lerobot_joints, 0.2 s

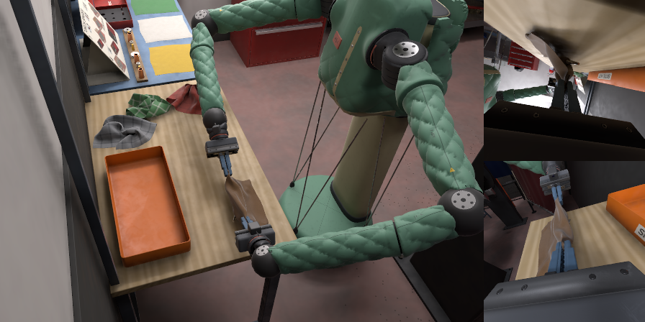R joints 73 25 -99 105 -89 11 -23, 656 243 935, 3 93 -37, 100 -3 0, 3. L joints 74 77 -100 95 160 -65 -109, 661 454 935, -3 -93 -37, 100 -3 0, 4. Torso joints 733. Base. Camera 966 1176 2011, -25 -65 -72, -95 31 5
{"right_j1.pos": 72.9, "right_j2.pos": 24.7, "right_j3.pos": -99.2, "right_j4.pos": 105.1, "right_j5.pos": -88.6, "right_j6.pos": 11.1, "right_j7.pos": -22.7, "right_grip.pos": 3, "left_j1.pos": 74.2, "left_j2.pos": 76.8, "left_j3.pos": -99.9, "left_j4.pos": 94.9, "left_j5.pos": 159.8, "left_j6.pos": -65.2, "left_j7.pos": -108.5, "left_grip.pos": 3, "t1.pos": 733.4, "forward.pos": 0.0, "left.pos": 0.0, "turn_left.pos": 0.0}

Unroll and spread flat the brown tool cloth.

{"right_j1.pos": 72.9, "right_j2.pos": 24.7, "right_j3.pos": -99.2, "right_j4.pos": 105.2, "right_j5.pos": -88.6, "right_j6.pos": 11.1, "right_j7.pos": -22.8, "right_grip.pos": 5, "left_j1.pos": 74.2, "left_j2.pos": 76.8, "left_j3.pos": -99.9, "left_j4.pos": 94.8, "left_j5.pos": 159.9, "left_j6.pos": -65.4, "left_j7.pos": -108.6, "left_grip.pos": 3, "t1.pos": 733.5, "forward.pos": 0.0, "left.pos": 0.0, "turn_left.pos": 0.0}
